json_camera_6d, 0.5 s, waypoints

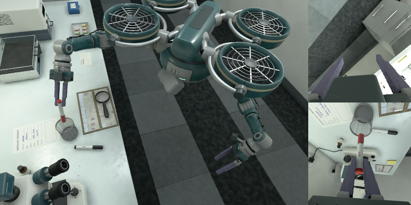R -394 3 802, -14 97 18, 98 12 12, 16. L 305 295 908, -66 60 45, -19 45 -87, 80. Camera 918, 8 -59 -81
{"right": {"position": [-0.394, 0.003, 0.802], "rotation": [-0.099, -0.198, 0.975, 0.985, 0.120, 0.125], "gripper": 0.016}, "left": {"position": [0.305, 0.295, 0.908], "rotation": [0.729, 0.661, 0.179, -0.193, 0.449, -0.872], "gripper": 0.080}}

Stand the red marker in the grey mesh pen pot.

{"right": {"position": [-0.410, -0.004, 0.816], "rotation": [0.018, -0.128, 0.992, 0.991, 0.132, -0.001], "gripper": 0.000}, "left": {"position": [0.305, 0.295, 0.908], "rotation": [0.729, 0.661, 0.179, -0.193, 0.449, -0.872], "gripper": 0.080}}
